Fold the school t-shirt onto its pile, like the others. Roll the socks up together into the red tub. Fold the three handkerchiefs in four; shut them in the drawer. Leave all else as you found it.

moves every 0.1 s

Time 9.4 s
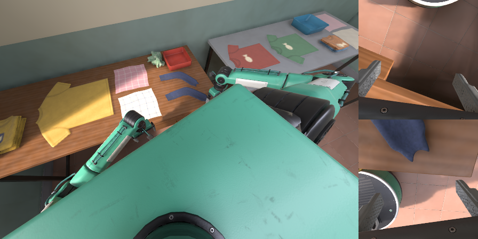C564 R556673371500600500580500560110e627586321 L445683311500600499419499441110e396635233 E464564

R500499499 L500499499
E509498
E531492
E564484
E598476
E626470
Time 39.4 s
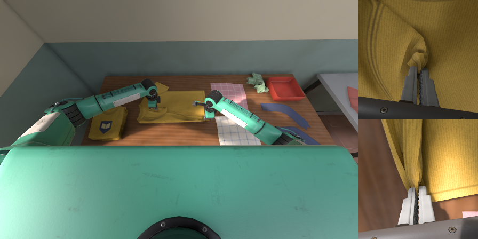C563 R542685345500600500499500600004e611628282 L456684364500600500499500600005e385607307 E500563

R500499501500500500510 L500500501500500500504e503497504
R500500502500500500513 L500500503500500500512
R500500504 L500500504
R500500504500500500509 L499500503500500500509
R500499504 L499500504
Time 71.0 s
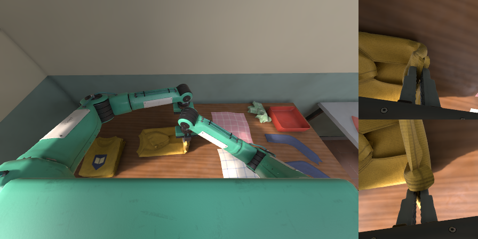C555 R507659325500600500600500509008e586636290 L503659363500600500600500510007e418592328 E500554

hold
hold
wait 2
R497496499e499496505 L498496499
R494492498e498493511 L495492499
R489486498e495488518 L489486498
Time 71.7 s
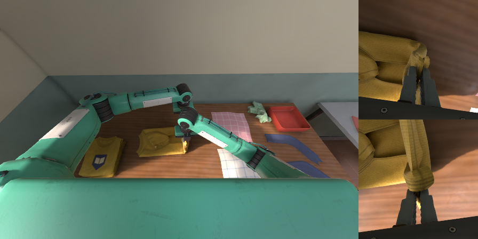C555 R506658325500600500600500509008e586635291 L502658363500600500600500509007e416592328 E500554

R484482497e492485523 L483482498
R480479497e490480529 L479479498
R477480496e488477531 L477480497
R476483497e486477528 L477483497
R476487497e485479524 L476487497
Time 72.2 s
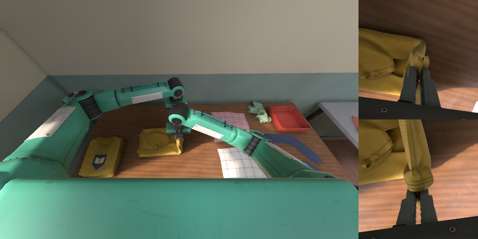C555 R495649324500600500600500509008e580625305 L492648362500600500600500510007e406587327 E500554

R477493496e484482521 L476493496
R476497496e484483518 L476497496
R476502496e484485516 L476503497
R476507497e484485515 L476508497
R476513496e485484515 L476513497
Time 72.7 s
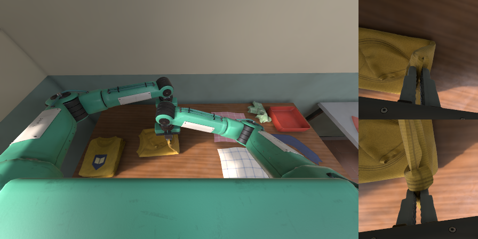C555 R483648322500600500600500509008e572617314 L479648361500600500600500510007e395586323 E500554

R476516497e483487511 L476516497
R476518497 L476519496
R477519497 L476519496
R478519496 L478518497
R478518496 L479518497
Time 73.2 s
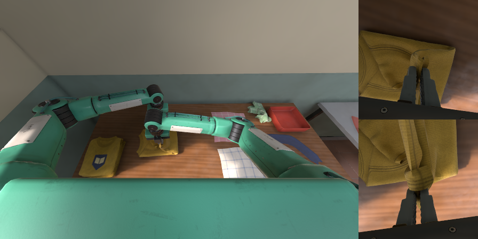C555 R471658321500600500600500509008e562616316 L467658359500600500600500510007e386589316 E500554

R479518497 L479517498
R479517497 L479518497
R480518497 L480518497
R480519497 L480519497
R481519497 L481519497
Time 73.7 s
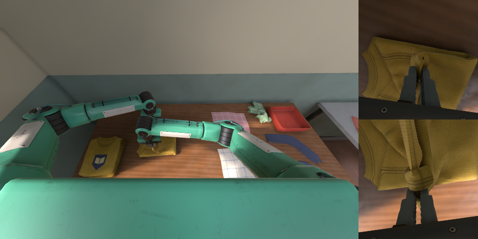C555 R459668320500600500600500509008e552619313 L456668358500600500600500510007e379592311 E500554

R481519497 L481520497
R482520497 L482520498
R482520497e481502495 L482520498e494503493
R484519498 L484518498
R487516498 L487516498
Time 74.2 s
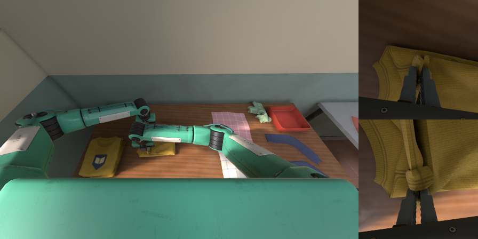C555 R450679320500600500600500509008e542621310 L446679358500600500600500510007e375594306 E500554

R491512498 L491512498
R495507498 L495507499
L498502499
hold
hold
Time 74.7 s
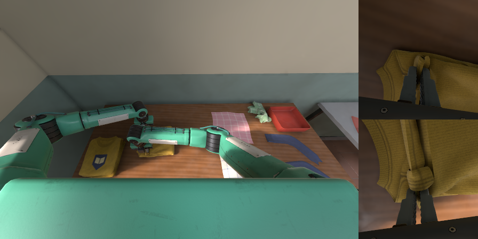C555 R447683319500600500600500509008e539622308 L443683357500600500600500510007e374595305 E500554

hold
hold
hold
R501499500 L502498499
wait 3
R500499499 L500499500
R498500499500500501519 L498500499500500501519
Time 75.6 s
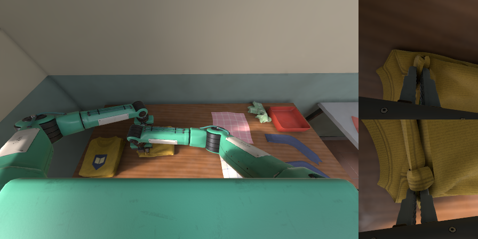C555 R447683319500600500600500509009e539622308 L443683357500600500600500510007e374595305 E500554

R495500498500500502500 L495500499500500502500
R491500498499500503517 L491501498500500503527
R485500498499500507500 L484500498499500507500
R478499497499500510500 L478499497499500511500
R474498496499500513500 L474498497499500513500
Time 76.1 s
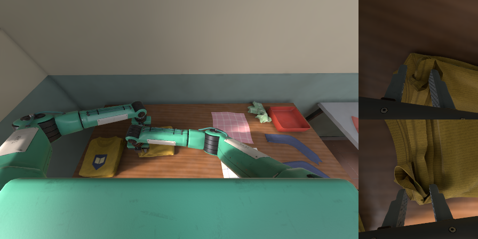C555 R439683319489599499599511509034e537623307 L435683357488599499599512509034e373594305 E500554

R472497496499500514500 L473497496499500513500
R477496497499500513500 L476496496499500513500
R482493497499500512500e502503498 L482493497499500512500
R491485498500500508500 L491484498499500509503
R497476499500500505503 L497476499
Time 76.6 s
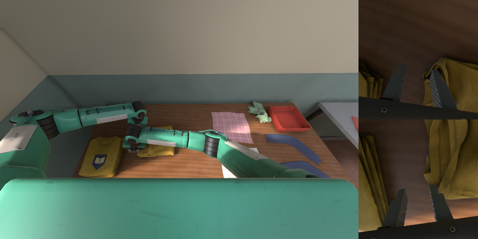C555 R429679318470595497595530509034e537625304 L426679356470595497595531509037e373591306 E500554

R500475499 L500475499500500502500
R502479499 L501479499
R504485499 L504486499500500500500
R508490500500500498504 L507490500500500498504
R512493501500500497500 L512492500500500497500
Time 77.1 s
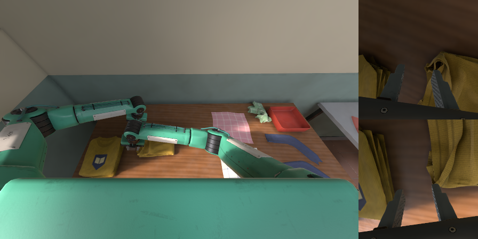C555 R431671318470595497595530509041e539623307 L427671356471596497595530509041e372588307 E500554

R515494501501500497500 L515493500500500497500e506497506
R519494501501500497500 L520494501500500498500
R523495501500500497504 L523495501501500498504
R527496501500500497500 L527496501500500497500
R530496501500500497500e523498507 L530496502500500497500
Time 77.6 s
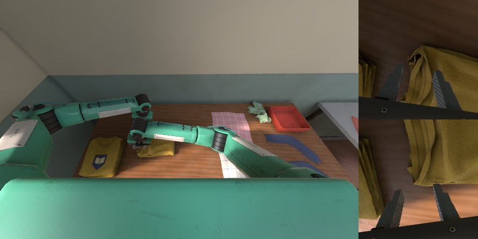C555 R442669319475597498596525509045e546623309 L438669357475597497596525509045e376588310 E500554

R533497502500500497500 L533496502500500497500
R535498503500500497504 L535497502501500497504
R534498503 L534498502501500497500
R531498502501500498500 L531498501
R523499501 L523498501500500499500
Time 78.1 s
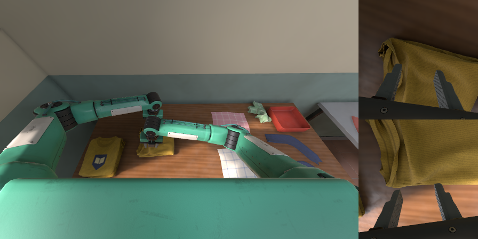C555 R458668320479598499597521509049e560623311 L455667358479598498597521509049e386591316 E500554

R515499500 L515499500500500499500
L507499500
R503500499500500499500
hold
hold
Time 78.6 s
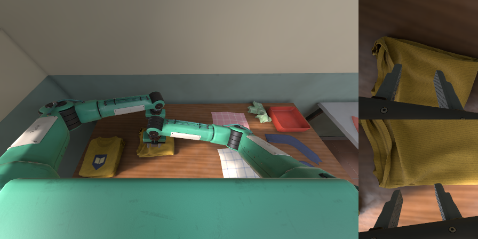C555 R461668321480598499598520509049e564623311 L457667359480598498598520509049e389591317 E500554

R505499500 L505499499
R511499500 L511500499
R520501501 L520501500500500499500
R528503502500500499500e524497500 L527502501
R533506503500500498500e528496499 L532505501500500499500
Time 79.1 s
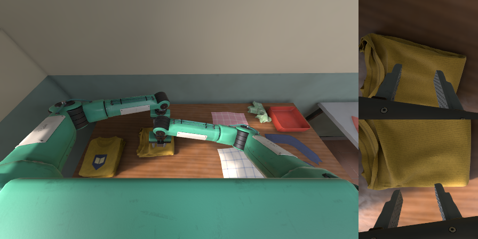C555 R470669322481598499598519509049e570622310 L466668359481598498598519509049e394593319 E500554

R534508503e529497497 L533508502501500498500
R531511501500500498500 L530511501
R527513501 L525513501501500498500
R519515501500500498500 L519515500
R513517501 L513516500500500498500
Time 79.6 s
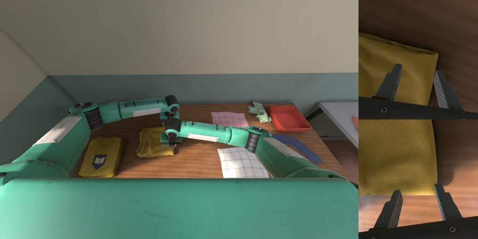C555 R483676323484599499598516509049e582622307 L479676360484599499598516509049e405598322 E500554

R507519500 L507518500
R503521499500500499500 L502521499
R500522499 L500523498e507508498
R500522499 L500522499
R500517499 L501516500
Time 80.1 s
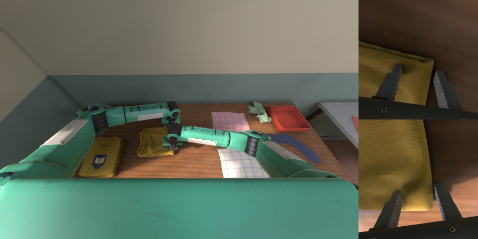C555 R484687323485599498598515509049e583626304 L480687360485599498598515509049e409603321 E500554

R500510499 L500510499
R500504499 L500504499
R500501499
hold
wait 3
L499500499
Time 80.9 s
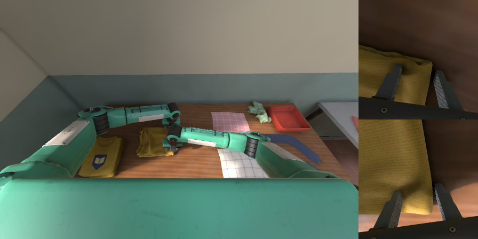C555 R484689323485599498598515509049e582626303 L480689360485599498598515509049e410604320 E500554

hold
L499500499
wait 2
R500501499 L500501499
R500502499 L500502499
R500502499 L500502499
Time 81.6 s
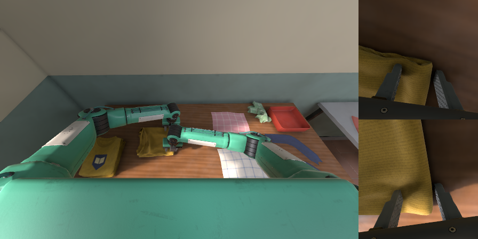C555 R484689323485599498598515509049e582627303 L480689360485599498598515509049e410604320 E500554

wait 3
R500501499
R500503499
hold
hold
R498502499500500502494 L498501499500500501494
R496501499500500504487 L496500499500500503487
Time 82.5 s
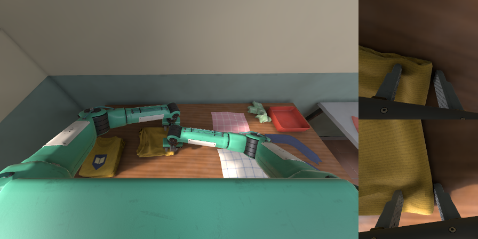C555 R484690323485599499598516509044e582627303 L480689361484599499598516509049e410604321 E500554

R496500499500500505500 L495500499500500505500
R496500499499500505491 L496500499499500505491
R495501499499500505500 L495500499499500505500
R495501499500500505493 L496500499500500504493
R495500499500500505500 L495500499500500504500
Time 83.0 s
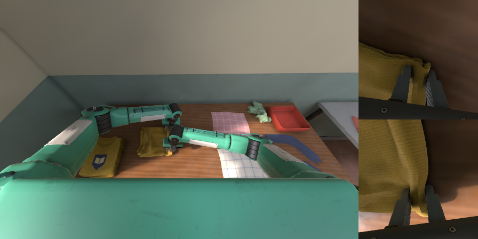C555 R481690323476597498597524509022e584628301 L477689360476597498597524509022e413603322 E500554

R496500499500500505492e503499499 L495501498500500504490
R496500498500500505500 L495500498499500505500
R496500498499500504492 L496501499499500505492
R497500498499500503493 L497501499
L498502499500500501497
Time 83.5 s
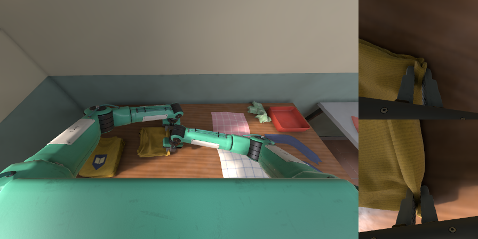C555 R480689323469595497595531509009e586628300 L475689360469595497595531509012e415603323 E500554

hold
L498502499500500500496
L498501499500500500490
hold
L499502499500501500495
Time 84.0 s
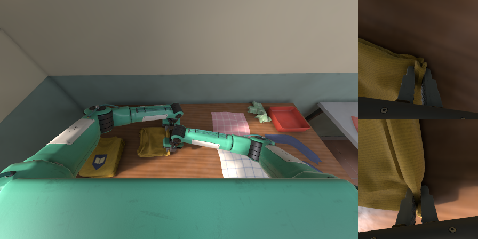C555 R480689323468595497594532509009e586628300 L475689360469595497594531509011e415603323 E500554

L499502499500501500495
L499502499500500500495
hold
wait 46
R498499499 L499500499
R497495499500500499500 L498496499
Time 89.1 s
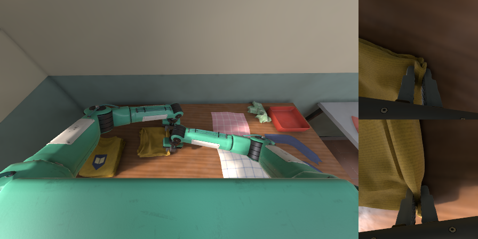C555 R479689323468595497594532509009e586628300 L475688360469595497594532509011e415603323 E500554

R495489499 L497490499500500499500
R493482499501500498500 L495484499501500498500
R492478498501500497500 L493479499501500497500
R490476498501500496500 L492476499500500496500
R488476498500500495500 L490476498500500495500
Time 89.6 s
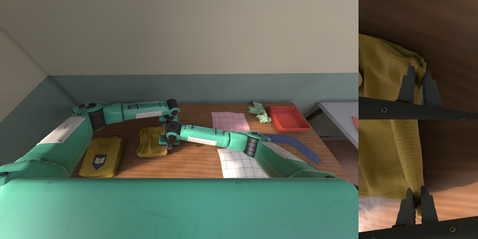C555 R475679322473596498596527509009e582626304 L472679360474596497596527509011e408599322 E500554

R487476497500500494500 L489477498500500494500
R486477497500499494500 L486477498501500494500
R485478497501500494500 L485477497501500494500
R483478497501500494500 L483478497501500494500
R483479497500500494500e472488514 L482479497500500495500
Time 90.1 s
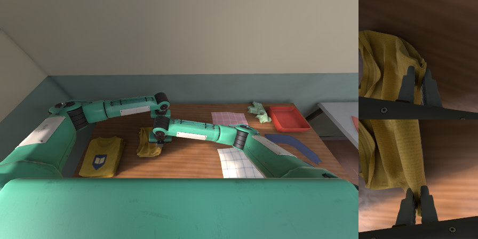C555 R467668321484599499598516509009e570622310 L464668359484599499598516509010e393594319 E500554

R483482497500500495500 L482481498500500495500
R485485498501500496500 L484484498500500496500
R489489498501500497500 L488489498500500497500
R494493498500500498500 L493493498500500498500
R498496498 L498496499
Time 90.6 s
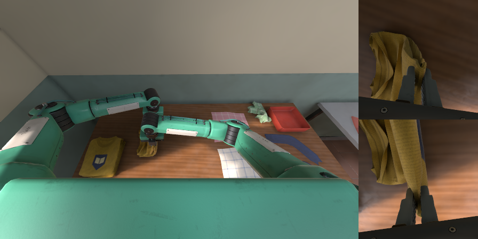C555 R462662321490599499599510509009e559618314 L458662358490599499599510509010e384590315 E500554

hold
hold
hold
L500500499
Le500496502
hold
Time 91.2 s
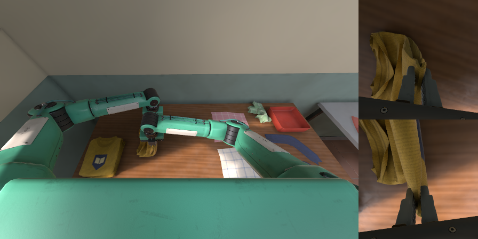C555 R461662321490599499599510509009e559618314 L458662358490599499599510509010e383589315 E500554

hold
hold
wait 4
R498497499500500499500 L498496499501500499500
R494493498 L495493498
R488487497501500498500 L489487497500500498500
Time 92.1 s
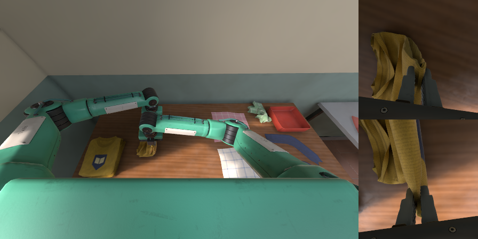C555 R460660320491600499599509509009e557617315 L456660358491600499599509509010e381588314 E500554

R485483497501500496500 L484482497500500496500
R481477496500499495500 L480476497501500495500
R480472496500499494500e467479510 L478472497501499494500
R483469497501499493500e469467516 L481469497501499493500
R488468498501498492500e473456520 L486469498500499492500
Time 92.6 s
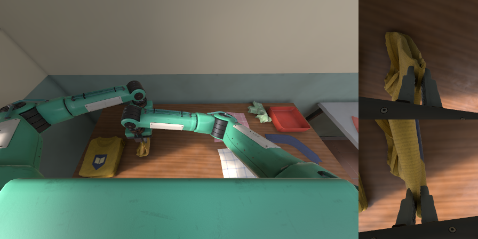C555 R451649320500600500599500510009e543608320 L447648357500600500599500510010e369582307 E500554

R493468499501498492500e478451520 L492468499500499492500
R499468500501498492500e482448519 L496468500501498492500
R506465502501497491500e488445518 L501466502502496491500
R512462505501495491500e492443516 L505463504501494490500
R518463509502493490500e499440514 L508462508501493490500
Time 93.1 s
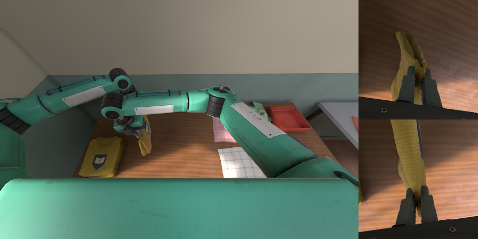C555 R451631321516599503597484515009e535580329 L445631358516599503597484516010e362576301 E500554

R522467513502491490500e503441511 L511466511502492490500
R524477515502490491500e504452507 L512477513502490492500
R524487517501490493500e510463505 L511488514502490493500
R525494518501489494500e513476504 L512495514502489494500
R526497520502489495500 L513498515502488495500
